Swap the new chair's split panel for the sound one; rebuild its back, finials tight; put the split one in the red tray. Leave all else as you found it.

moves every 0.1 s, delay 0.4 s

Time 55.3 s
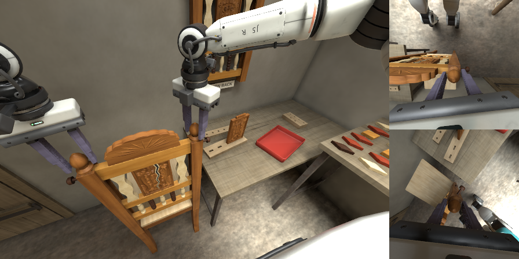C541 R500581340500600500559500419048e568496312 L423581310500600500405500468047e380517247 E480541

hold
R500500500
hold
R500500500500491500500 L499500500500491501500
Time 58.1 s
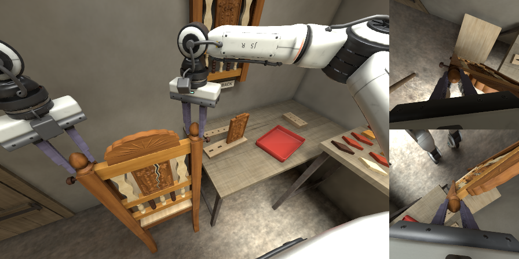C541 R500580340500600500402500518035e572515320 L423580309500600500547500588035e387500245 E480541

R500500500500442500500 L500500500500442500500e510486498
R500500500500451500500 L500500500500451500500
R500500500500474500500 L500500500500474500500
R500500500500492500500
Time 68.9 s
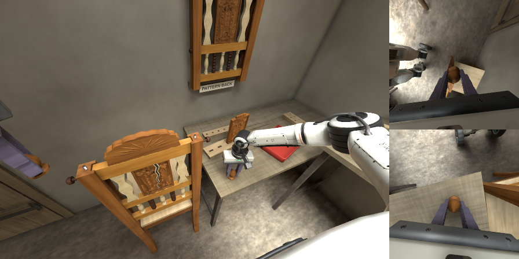C541 R548669353500600500400500501035e593556313 L403572302500600500424500565035e381496230 E480541

R500500500
hold
hold
hold
R500500500500500500519
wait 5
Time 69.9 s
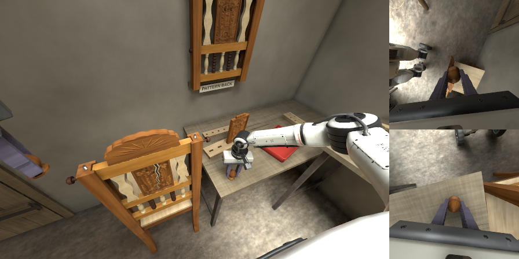C541 R548669353500600500400500501035e593556313 L403572302500600500424500565035e381496230 E480541

R500496500
R500480500
R500464500
R499454500500501500500
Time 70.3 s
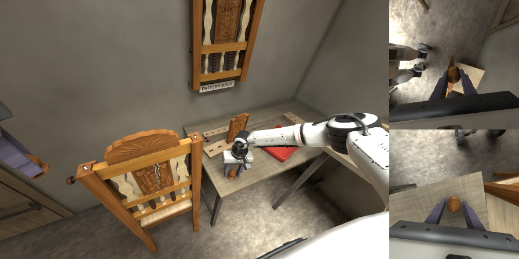C541 R548669353500600500400500501054e593556313 L403572302500600500424500565035e381496230 E480541

R498449500500504500500
R497443500499509500500
R496439499499513500500
R494436499500515500500e509475496
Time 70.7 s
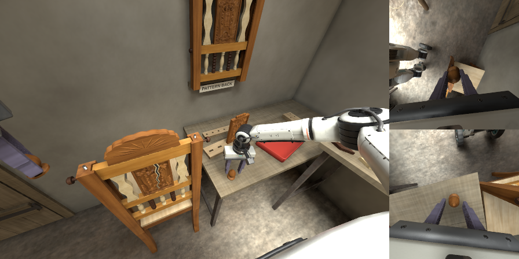C541 R548655353500600500400500502054e598549311 L403572302500600500424500565035e381496230 E480541

R494435498499516499500
R494434498499516499500
R494434499499515500500
R494435499499515500500
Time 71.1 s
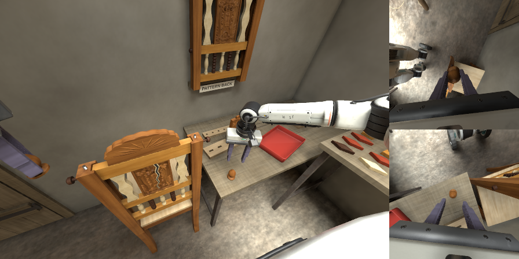C541 R546628353499600501402499520054e604539308 L403572302500600500424500565035e381496230 E480541

R494435499499516500500
R492437499500516500500e493476502
R489441497500515500500e488474504
R483448495499515500500
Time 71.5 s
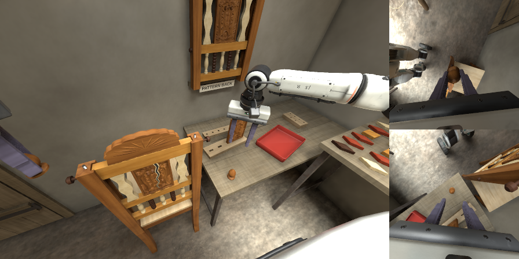C541 R544598352500600500409500543054e605530308 L403572302500600500424500565035e381496230 E480541

R475456492499515500500
R466466489500515499500
R458475486500515500500
R449484483500515500500
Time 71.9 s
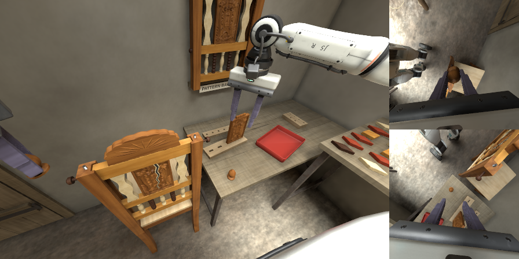C541 R540575351500600500420499561054e602522308 L403572302500600500424500565035e381496230 E480541

R443490481500515500500e459481510
R439494479500515500500
R438496478500515501500
R438497478500513501500
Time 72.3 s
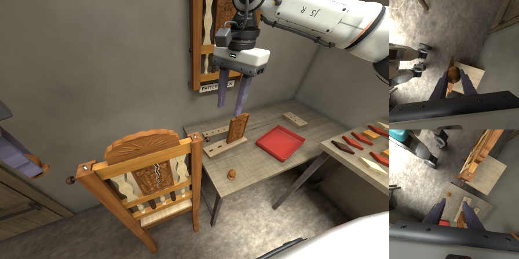C541 R520560345500600500439500579054e586512314 L403572302500600500424500565035e381496230 E480541

R439497479500511501500
R441499480
R446503481
R455511484500500501500
